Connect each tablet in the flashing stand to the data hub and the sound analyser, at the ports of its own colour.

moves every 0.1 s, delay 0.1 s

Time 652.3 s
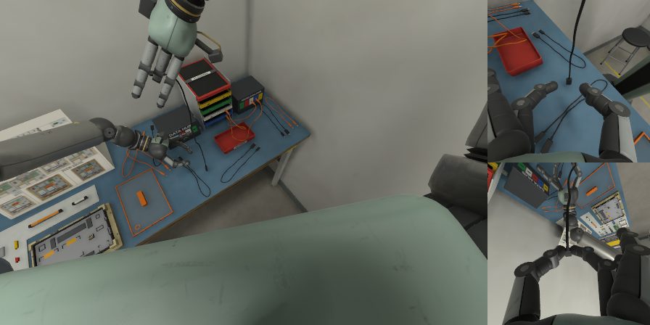C562 R453559344440580501498500400005t500487643i523578645m500509644r477584643e567484313 L443654344582557499498501400033t500526644i523398629m500475646r477397629e377565279

R502484499t500533479i500499500m500453457e500497497 L505504498
R501480499e500496496
R501476498e500494494
R501477498e500494494
R502480499e499496496
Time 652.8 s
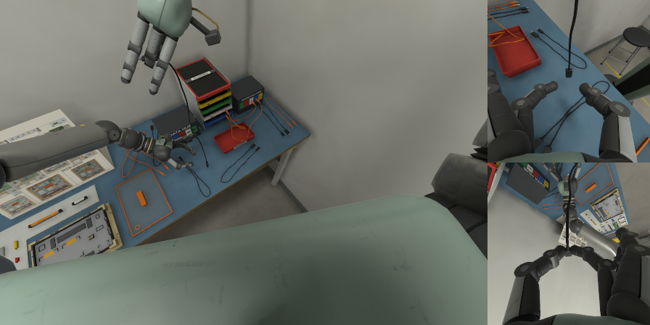C562 R453550344441580501498500400005t500487643i523577645m500509644r477584643e568481310 L445657344582557499498501400033t500526644i523398629m500475646r477397629e378567279

R502488499e499498498
hold
R501499499
hold
hold
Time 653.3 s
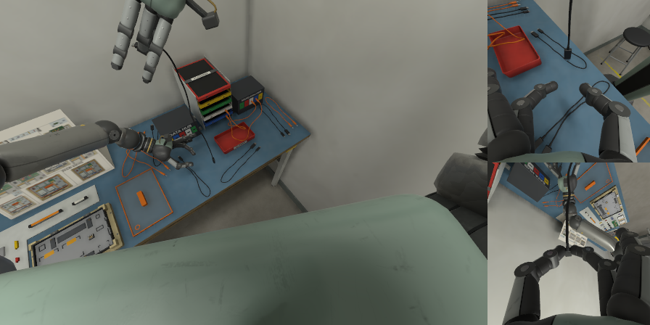C562 R453545344441580501498500400005t500487643i523577645m500509644r477584643e568479309 L445657344582557499498501400033t500526644i523398629m500475646r477397629e378567279

hold
hold
hold
R502499499
hold
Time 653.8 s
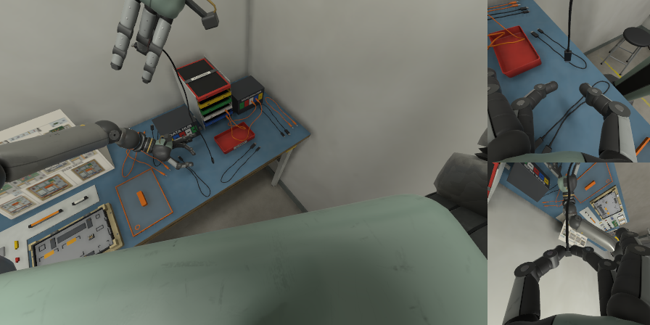C562 R453545344441580501498500400005t500487643i523577645m500509644r477584643e568479309 L445657344582557499498501400033t500526644i523398629m500475646r477397629e378567279

hold
hold
hold
hold
hold
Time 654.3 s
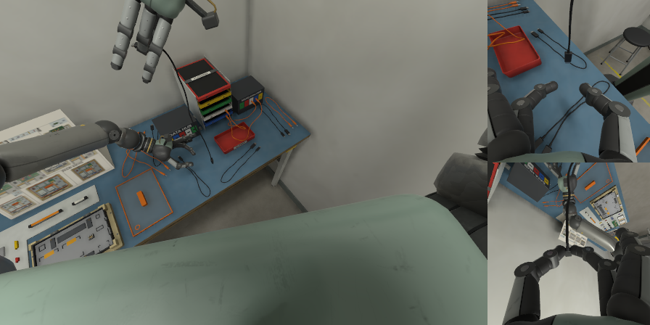C562 R453545344441580501498500400005t500487643i523577645m500509644r477584643e568479309 L445657344582557499498501400033t500526644i523398629m500475646r477397629e378567279

hold
hold
hold
L503499499499499500500
L509500498499496500500
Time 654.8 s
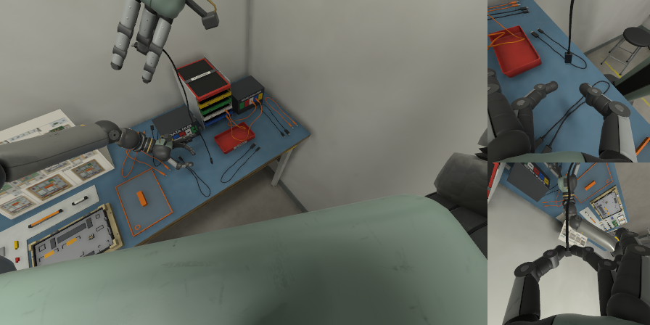C562 R453545344441580501498500400005t500487643i523577645m500509644r477584643e568479309 L445657344582557499498500400033t500526644i523398629m500475646r477397629e378567279

L516501497500493500500
L522501497501493500500
L526501499500494500500
L527500500500496500500
L527500501
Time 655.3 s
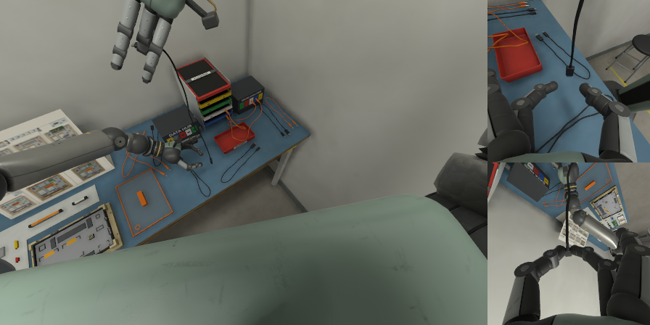C562 R453545344441580501498500400005t500487643i523577645m500509644r477584643e568479309 L456658344582557507509500400033t500526644i523398629m500475646r477397629e376570276

L523499501500499500500
L517499501
L509499500
hold
hold
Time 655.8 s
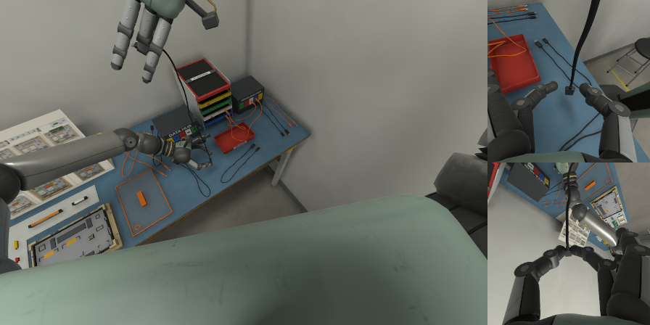C562 R453545344441580501498499400005t500487643i523577645m500509644r477584643e568479308 L464658345582557508510500401033t500526644i523398629m500475646r477397629e379573277

hold
L500499498t500499500m500501500
L499499498t500496500m500505500
L499499498
Lm500505500
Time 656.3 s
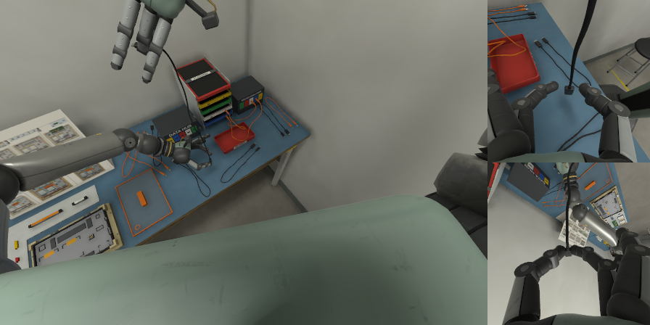C562 R453545344441580501498500400005t500487643i523577645m500509644r477584643e568479309 L464658344582557508510500401029t500524644i523398629m500477646r477397629e378573277

Lt500496500m500505500
Lm500505500
Lt500496500m500505500
Lt500496500m500505500
Lm500505500
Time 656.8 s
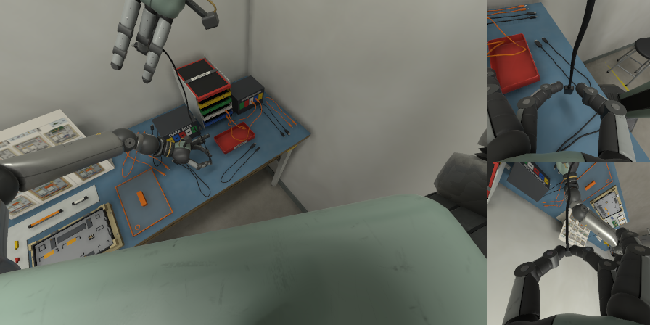C562 R453545344441580501498500400005t500487643i523577645m500509644r477584643e568479309 L464658344582557508510500401018t500520644i523398629m500484646r477397629e378573277

Lt500496500m500505500
Lm500505500
Lt500495498i500501501m500509496r500501501
Lt500485494i500506505m500525487r500506505
Lt500475488m500536477
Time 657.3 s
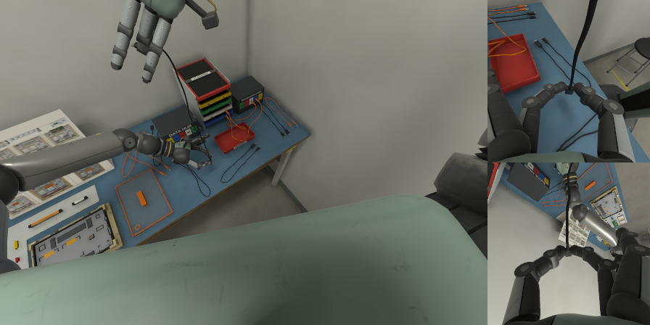C562 R453545344441580501498500400005t500487643i523577645m500509644r477584643e568479309 L464658344582557508510500401006t500516644i523398630m500492645r477398629e378573277

Lt500479490i500506505m500529482r500506505
Rm500452456 Lt500484493i500506505m500521488r500506505
Li500506505m500521488r500506505
Li500507505r500507505
Li500506504r500507504
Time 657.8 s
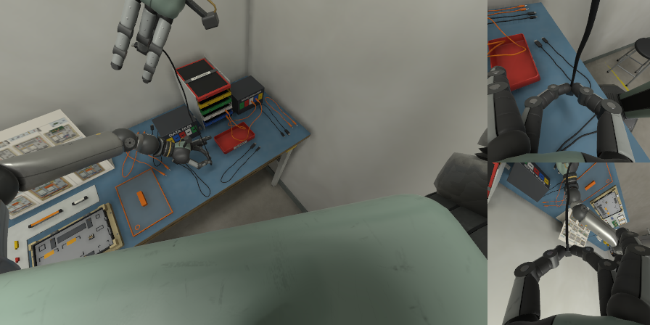C562 R453545344441580501498500400005t500486643i523577645m500509644r477584643e568479309 L464658344582557508510500401000t500513643i523407637m500496643r477407637e378573277

hold
Li500502501r500502502
Lt500491495i500497498m500512493r500497498
Lt500503499i500490493m500494500r500490493
Lt500512501i500486489m500482503r500490492
Lt500513502m500479504r500489491
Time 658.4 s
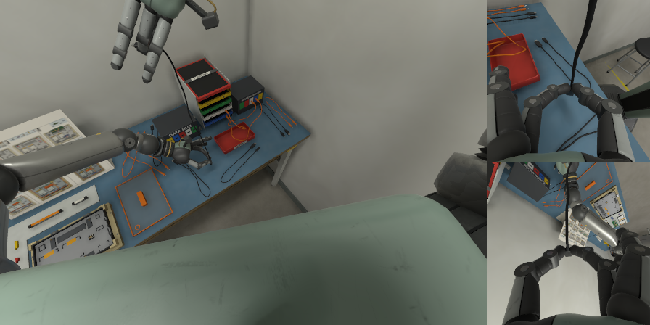C562 R453545344441580501498500400005t500486643i523577645m500509644r477584643e568479309 L464658344582557508510500401002t500514643i523406637m500494643r477407637e378573277

Lt500512502i500495496m500482503r500492493
Lt500506501m500492501
Li500496496m500498500r500497498
hold
Li500498498
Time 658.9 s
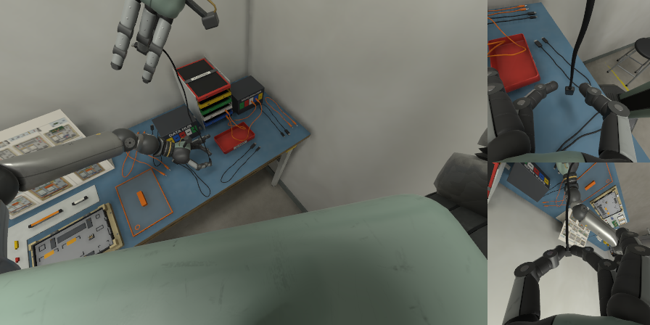C562 R453545344441580501498500400005t500486643i523577645m500509644r477584643e568479309 L464658344582557508510500401033t500526645i523399631m500475647r477397629e378573277

hold
hold
hold
L500499498500501498500t500497500m500504500
L499500498500502495500t500492498i500502502m500512497r500501501
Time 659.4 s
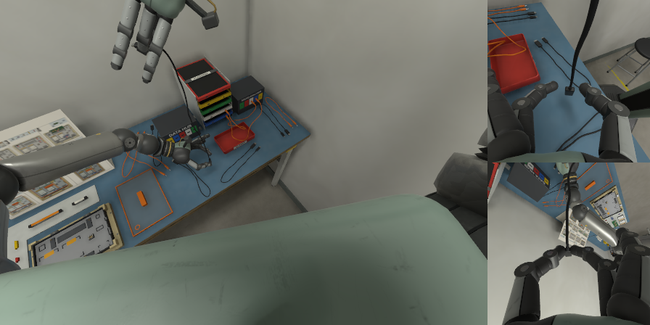C562 R453545344441580501498500400005t500486643i523577645m500509644r477584643e568479309 L464658344582557508510500401032t500526645i523397629m500475647r477397629e378573277

Lt500499500i500500501m500501500r500501500
Lt500497500m500502500
Lt500497501m500502501
hold
Lt500495500m500504500r500496496
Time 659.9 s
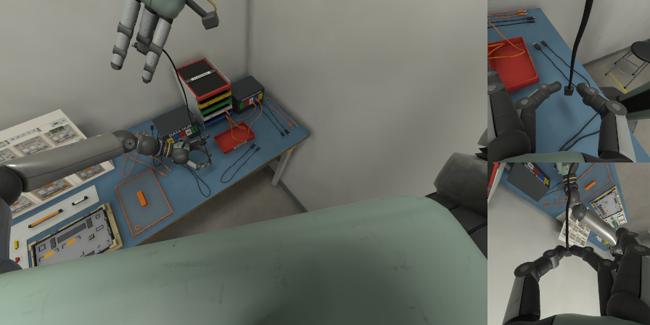C562 R453545344441580501498500400005t500486643i523577645m500509644r477584643e568479309 L463658344584553507509499400021t500521645i523398630m500482646r477402633e379574277

Lt500495500m500505500
Lt500495500
Lt500495500m500505500
Lt500497499m500505498
Lt500485493i500501501m500524488r500498498
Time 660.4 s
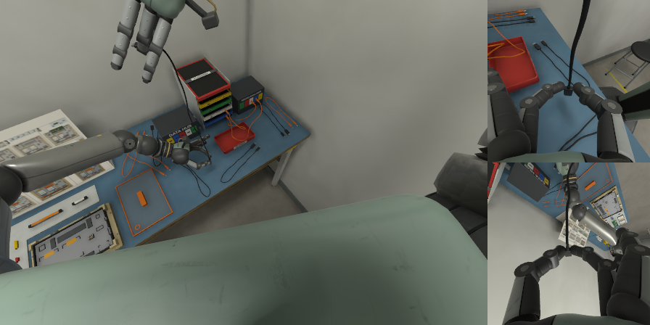C562 R453545344441580501498500400005t500486643i523577645m500509644r477584643e568479309 L463658344584553507509499400010t500515645i523399630m500487647r477402633e379574277

Lt500480490i500505504m500529484r500502501
Li500508506m500524487r500504503
Li500507506r500505503
Lt500483492i500506505m500524486r500503502
Lt500482491i500507504m500526485r500501501
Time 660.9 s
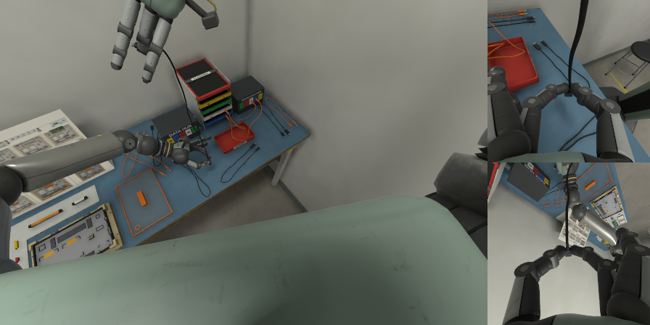C562 R453545344441580501498500400005t500486643i523577645m500509644r477584643e568479309 L463658344584553507509499400000t500511643i523406636m500493644r477410640e379574277

Lt500481490m500527484
Li500503502m500528483r500498499
Lt500480489m500529482
Li500495497
Lt500488493i500492495m500519489r500497497
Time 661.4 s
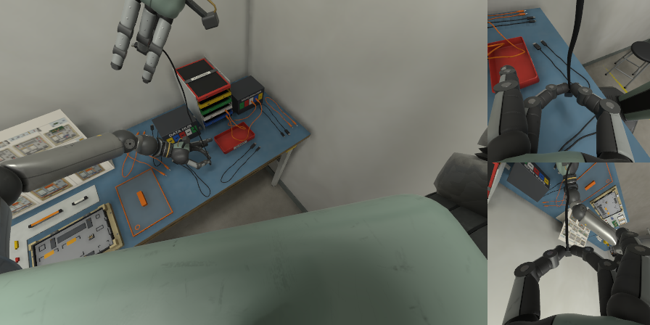C562 R453545344441580501498500400005t500486643i523577645m500509644r477584643e568479309 L463658344584553507509499400000t500511643i523414642m500494644r477411640e379574277

Lt500503499i500493495m500499499r500494496
Lt500514501i500490492m500484502r500488491
Lt500515502i500491493m500481503
Lt500514502i500491493m500482503r500492494
Lt500507501i500494495m500492501r500496496
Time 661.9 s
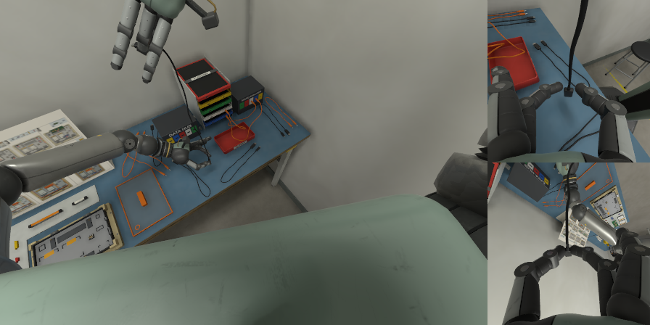C562 R453545344441580501498500400005t500486643i523577645m500509644r477584643e568479309 L463658344584553507509499400024t500522644i523406636m500480646r477401632e379574277

Lm500498500
Li500496496r500498498
Li500493494r500498498
hold
hold
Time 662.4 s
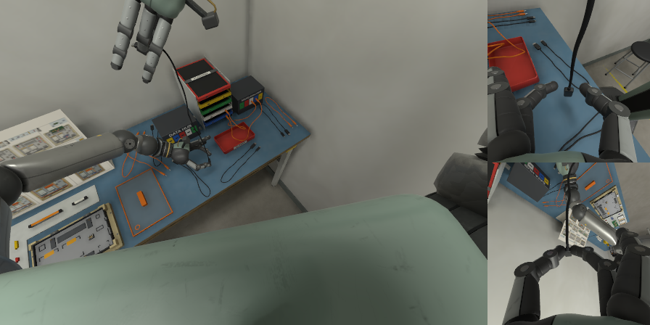C562 R453545344441580501498500400005t500486643i523577645m500509644r477584643e568479309 L463658344584553507509499400033t500526645i523401633m500475646r477401632e379574277

Li500498498
Lr500497498
hold
L500499499500501500500t500497500m500503500r500496496
L498500499501502501500t500496499m500506499
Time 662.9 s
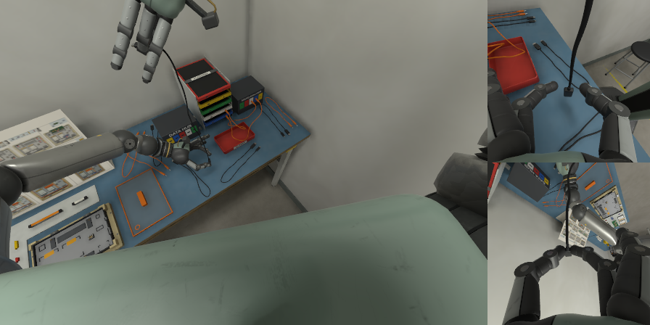C562 R453545344441580501498500400005t500486643i523577645m500509644r477584643e568479309 L463658344584553507509499400033t500526645i523398629m500475646r477400632e379574277

L498500500t500485495i500504504m500522492r500502502
Lt500498500i500499500m500501500r500499499
L501499499t500497501m500500502r500499499
Lt500500502m500497504
Rt500532480m500452455
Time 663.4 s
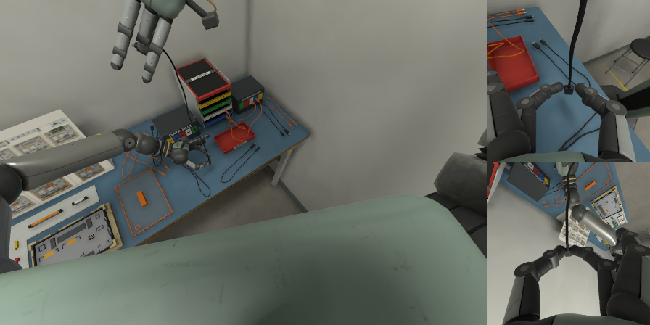C562 R453545344441580501498500400005t500486643i523577645m500509644r477584643e568479309 L462658344584554506507500400019t500520644i523398630m500483646r477400632e379574278

Lt500497500m500504500
Lt500496500m500505500
Lm500505500
Lt500498499m500505498
Lt500485493i500502501m500525487r500499499
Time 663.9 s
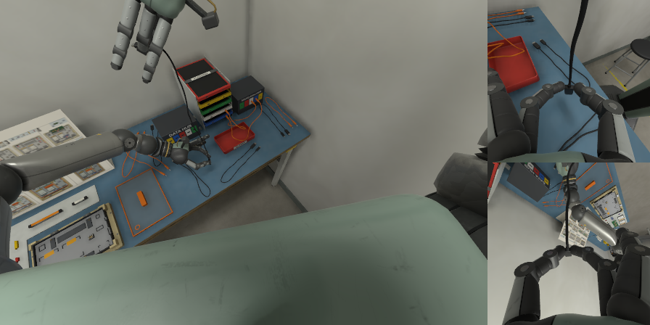C562 R453545344441580501498500400005t500486643i523577645m500509644r477584643e568479309 L462658344584554506507500400012t500517645i523398630m500487647r477401632e379574278

Lt500473485i500504504m500540472r500502501
Lt500466479i500507506m500545463r500505504
Lt500473485i500508506m500534475r500506505
Lt500479489i500508506m500526483r500507505
Lt500484493i500507505m500519490
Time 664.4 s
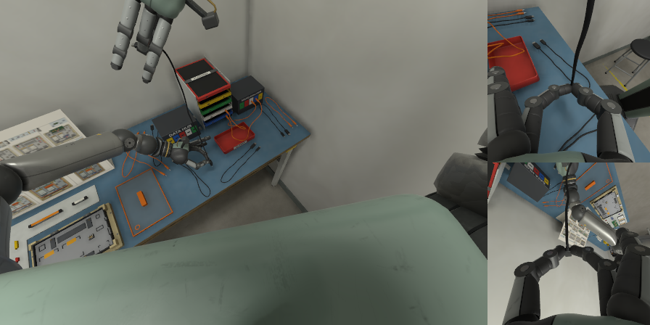C562 R453545344441580501498500400005t500486643i523577645m500509644r477584643e568479309 L462658344584554506507500400000t500511643i523406637m500498642r477408638e379574278

Lt500487495i500505503m500515493r500503502
Lt500491497i500501501m500510496r500500499
Lt500494498i500498499m500505499r500497498
Lt500497499m500500501
Lt500496499i500495496r500498498
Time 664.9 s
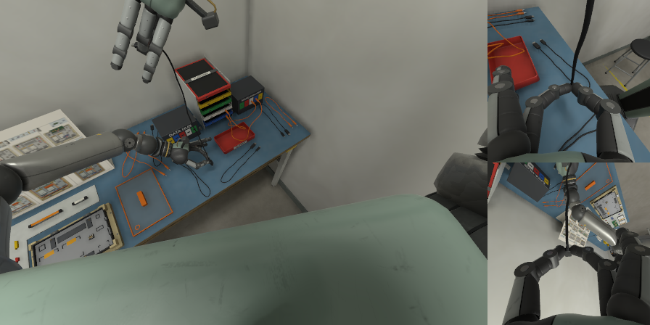C562 R453545344441580501498500400005t500486643i523577645m500509644r477585643e568479309 L462658344584554506507500400000t500511643i523410639m500499643r477410639e379574278

Lt500497499i500494496m500502499r500495496
Lt500495499m500504499
Lt500501501i500488490m500497502r500488491
Lt500498501m500499502
Lt500497501m500500502
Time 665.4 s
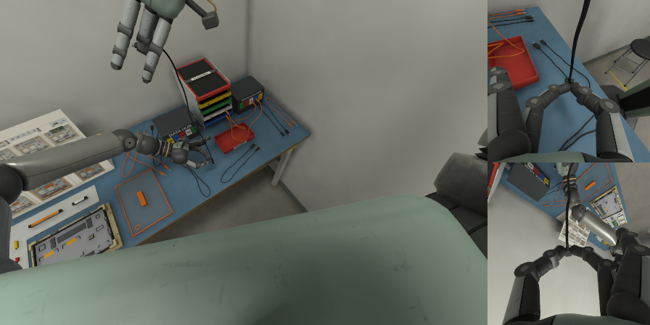C562 R453545344441580501498500400005t500486643i523577645m500509644r477585643e568479309 L462658344584554506507500400000t500511644i523404635m500495645r477402633e379574278

Lt500496500
Lm500501500
Lt500482491i500498498m500526485r500502502
Lt500478488i500504503m500532479r500506505
Lt500485492i500510507m500523487
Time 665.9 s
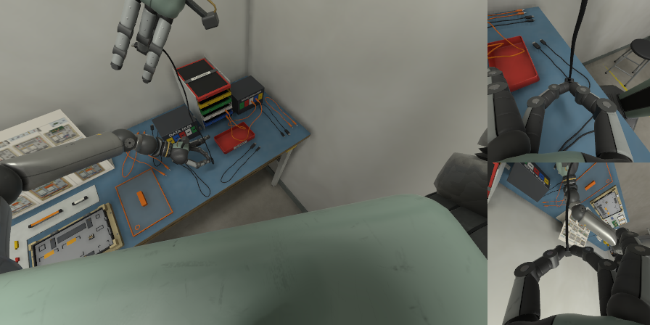C562 R453545344441580501498500400005t500486643i523577645m500509644r477585643e568479309 L462658344584554506507500400000t500508645i523401633m500496646r477398630e379574278

Lt500492496i500510507m500512494r500506505
Lt500497498m500507497r500505504
Lt500502498i500496497m500500498r500501501
Lt500512500i500491494m500487500r500496497
Lt500518500i500483487m500479501r500494495
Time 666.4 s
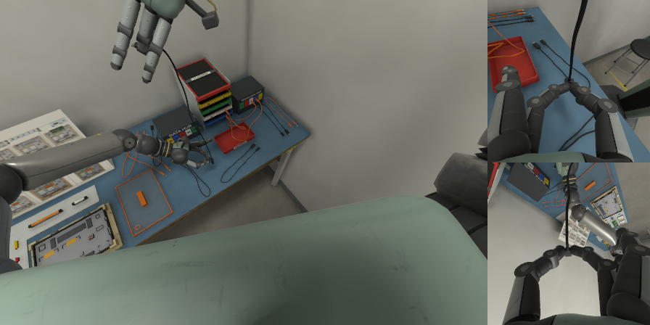C562 R453545344441580501498500400005t500486643i523577645m500509644r477585643e568479309 L462658344584554506507500400000t500510644i523415643m500495646r477405636e379574278

Li500486490m500480501
Lr500496496
Lt500505500m500495500
Li500495496r500496496
Lr500496496
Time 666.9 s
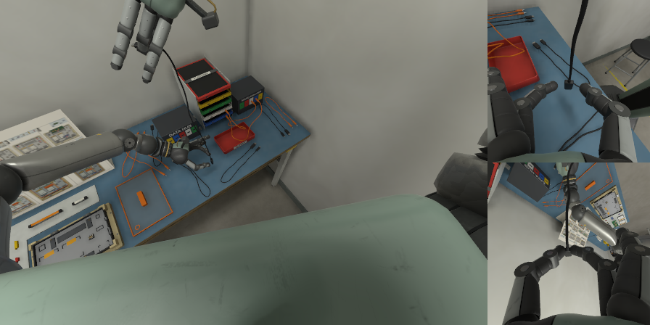C562 R453545344441580501498500400005t500486643i523577645m500509644r477585643e568479309 L462658344584554506507500400034t500527645i523401632m500475647r477402633e379574278

Lt500499500m500501500r500496496
hold
Li500498498
hold
Lr500494494
hold
Lt500499500i500499498m500502500r500495496
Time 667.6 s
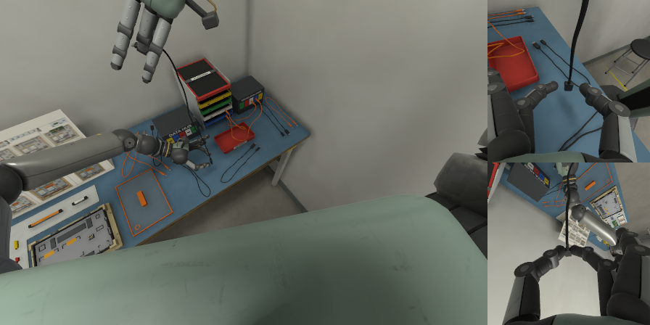C562 R453545344441580501498500400005t500486643i523577645m500509644r477585643e568479309 L462658344584554506507500400033t500526645i523399631m500476647r477402633e379574278

L504501499
L507503500t500491498i500500499m500515496r500498498
L507504500t500499500i500497497m500501500r500499499
L505503500t500497500m500504499
L503502499t500501501m500495502r500499499
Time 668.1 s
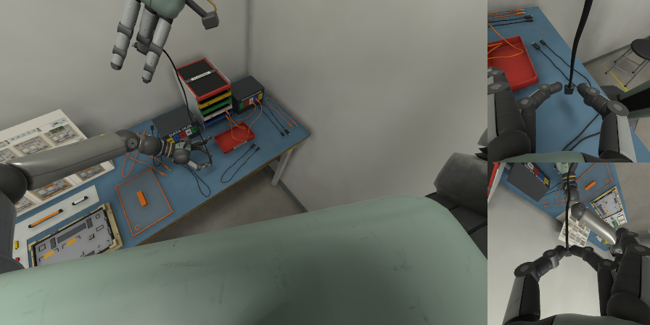C562 R453545344441580501498500400005t500486643i523577645m500509644r477585643e568479309 L464659344584554506507500400020t500522644i523402633m500484645r477398630e380575278

Li500498498m500497501
Li500498498
Lt500499500i500496496m500502500
Lt500495500m500505500
Li500494495
Lt500495500m500505500
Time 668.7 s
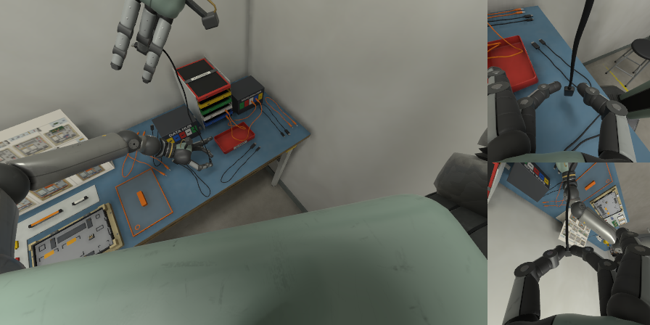C562 R453545344441580501498500400005t500486643i523577645m500509644r477585643e568479309 L465660344584554506507500400023t500522645i523403634m500481647r477398629e381575279

Lt500495500m500505500
Lt500495500m500505500
Lt500498500m500502500
Lt500486494i500501501m500523489r500503502
Lt500472484i500504504m500542471r500506505
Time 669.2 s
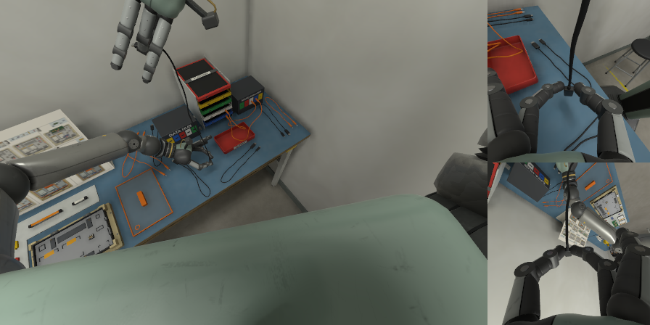C562 R453545344441580501498500400005t500486643i523577645m500509644r477585643e568479309 L465660344584554506507500400013t500517645i523397629m500486647r477398629e381575279

Lt500462473i500507506m500551453r500506505
Lt500467476i500508506m500541462r500506505
Lt500468477i500507505m500540464r500506505
Lt500504503i500494495m500493506r500494495
Lt500502504m500495506
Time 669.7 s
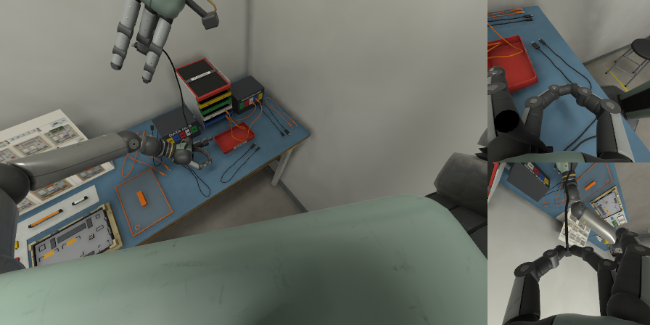C562 R453545344441580501498500400005t500486643i523577645m500509644r477585643e568479309 L465660344584554506507500400000t500509642i523406636m500499641r477405636e381575279

Lt500502503m500496505
Lt500498501m500501502
Lt500496500m500502500
Lt500495500m500502500
Lt500495500
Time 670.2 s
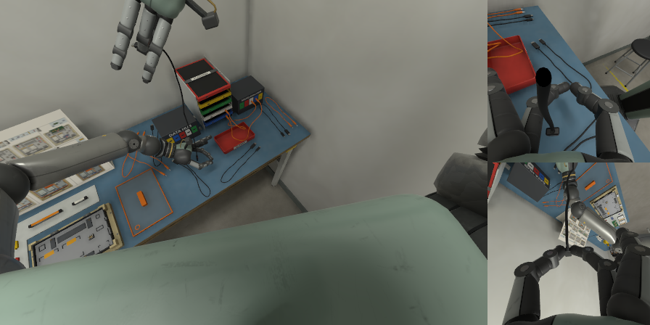C562 R453545344441580501498500400005t500486643i523577645m500509644r477585643e568479309 L465660344584554506507500400000t500511645i523398630m500495647r477398629e381575279

Lt500491495i500504503m500516492r500506505
Lt500497498i500508506m500507497
Li500507505r500506505
Lt500497499i500506505r500506505
Li500505504r500506504
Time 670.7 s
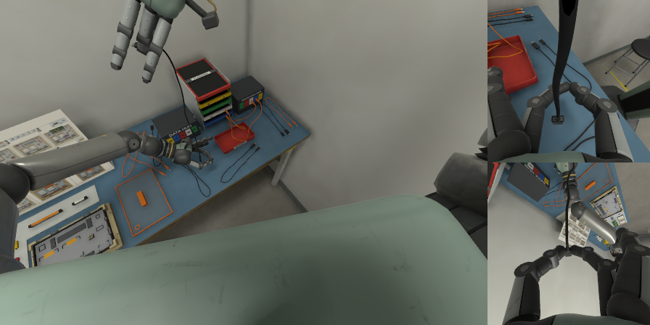C562 R453545344441580501498500400005t500486643i523577645m500509644r477585643e568479309 L465660344584554506507500400000t500509645i523404634m500495647r477403634e381575279

Lt500497499i500505503r500504503
Li500501501m500505498
Rt500532481m500452454 Li500501500r500501501
hold
Li500500499r500501500
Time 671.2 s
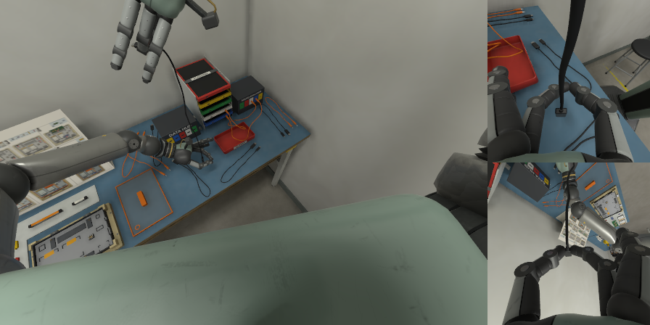C562 R453545344441580501498500400005t500486643i523577645m500509644r477585642e568479309 L465660344584554506507500400000t500509645i523408638m500495647r477408638e381575279

Li500500499r500499499
Lt500498499i500499500r500500499
Li500500501r500501500
Lm500504498r500501500
hold
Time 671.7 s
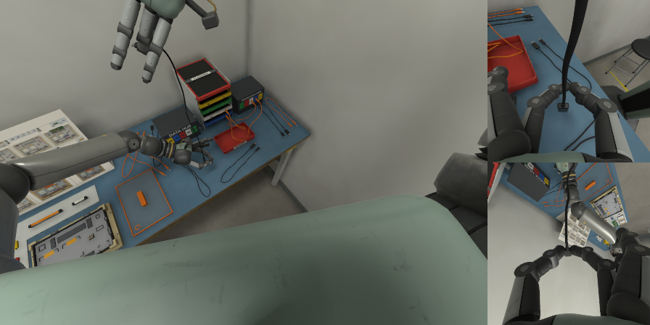C562 R453545344441580501498500400005t500486643i523577645m500509644r477585642e568479309 L465660344584554506507500400000t500509645i523408637m500495647r477409638e381575279

Li500500499r500499500
Li500499499
Li500500499
Li500501500
Li500501501
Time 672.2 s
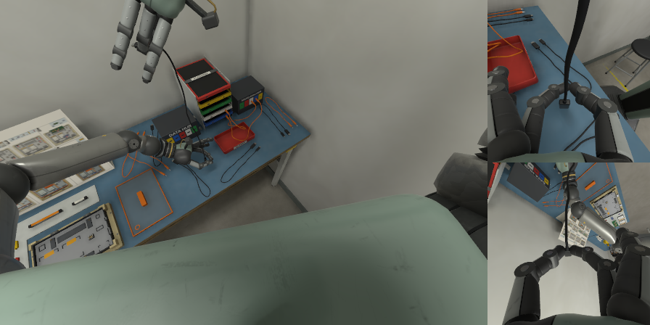C562 R453545344441580501498500400005t500486643i523577645m500509644r477585642e568479309 L465660344584554506507500400000t500509645i523408638m500495647r477409638e381575279

hold
hold
Lt500498498
hold
hold
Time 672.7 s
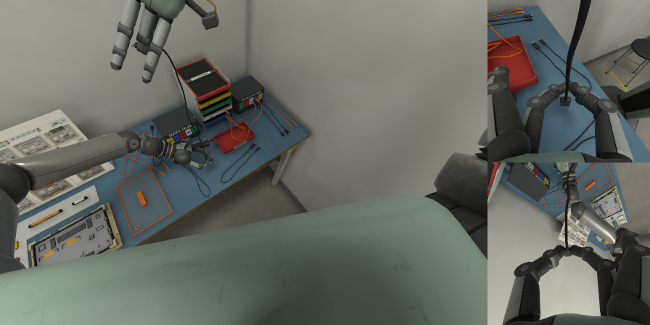C562 R453545344441580501498500400005t500486643i523577645m500509644r477585642e568479309 L465660344584554506507500400000t500509645i523409638m500495647r477409638e381575279

Lt500498499
hold
hold
hold
hold
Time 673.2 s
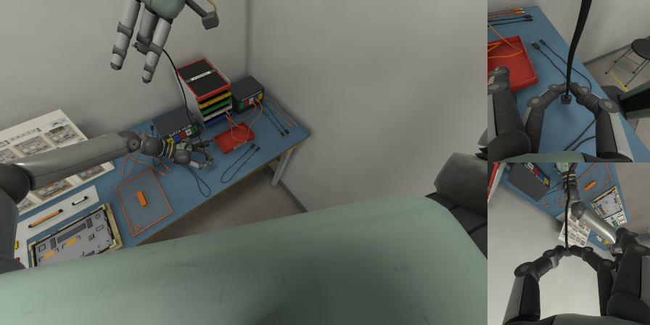C562 R453545344441580501498500400005t500486643i523577645m500509644r477585642e568479309 L465660344584554506507500400000t500510644i523409638m500495647r477409638e381575279

hold
hold
hold
Lt500490495i500499499m500516491r500499500
Lt500494497i500497498m500510494r500497498
